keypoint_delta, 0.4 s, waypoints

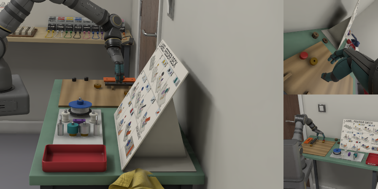R -67 469 1711, 0 100 0, 20 0 -98, 41, tips 12 13 104, 20 66 105, 5 66 105. Base. Camera 541, 1 29 96, 100 -5 0

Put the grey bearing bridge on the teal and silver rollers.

R509521593504499497494500505t500500500i500500500m500499500 B500500500
